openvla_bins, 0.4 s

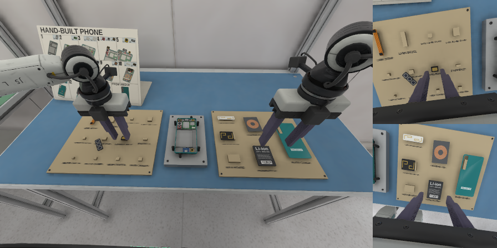R 259 48 432, -1 65 76, 100 2 -1, 66. L -226 39 518, 0 65 76, 100 1 -1, 32. Base. Head 2 50. Camera 459, 0 -65 -76

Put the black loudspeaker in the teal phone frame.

128 128 128 128 128 128 132 129 134 136 128 129 129 64 128 128 128 128 128
